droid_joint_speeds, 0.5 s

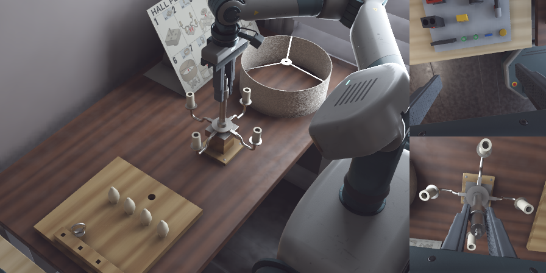R joints 98 58 -89 113 -82 96 -123, 542 -327 212, 0 1 -100, 2 100 1, 27. L joints 8 116 8 117 121 -92 28, 387 489 359, 0 0 -100, 0 -100 0, 128. Torso joints 638. Base. Camera -60 542 1127, 42 -56 -71, -79 -61 0

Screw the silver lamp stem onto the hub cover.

[0.09, 0.01, -0.11, 0.01, 0.02, -0.06, 2.08, 1.00, 0.00, 0.01, 0.01, -0.01, 0.01, 0.00, 0.00, 0.00, -0.004, 0.000, 0.000, 0.000]
